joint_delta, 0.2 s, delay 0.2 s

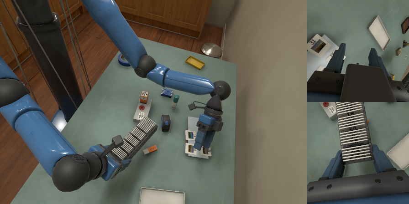R joints -25 55 46 38 -101 93, 590 170 169, -30 53 -79, 87 49 0, 62. L joints 40 39 66 42 -92 -21, 642 487 122, 54 -42 -73, 5 -85 52, 55. Torso joints 639. Base. Camera 822 127 773, -53 31 -79, 38 92 11

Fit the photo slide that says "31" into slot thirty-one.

R501500501503499500490 L496552369351567113500 B500500500
